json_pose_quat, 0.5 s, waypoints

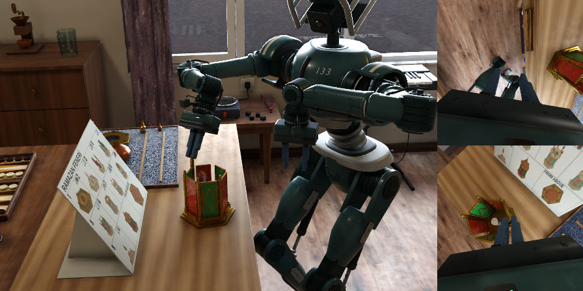R 509 -70 178, 50 26 -83, 46 -89 0, 7. L 338 192 197, 0 0 -100, 60 -80 0, 40. Base. Camera 1233 1194 880, -49 -76 -42, -83 56 -3
{"right": {"position": [0.509, -0.070, 0.178], "rotation": [0.068, -0.928, -0.228, -0.287], "gripper": 0.007}, "left": {"position": [0.338, 0.192, 0.197], "rotation": [0.000, -0.949, -0.316, 0.001], "gripper": 0.040}, "base": [0.000, 0.000, 0.000]}

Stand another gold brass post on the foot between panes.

{"right": {"position": [0.509, -0.066, 0.170], "gripper": 0.000}}
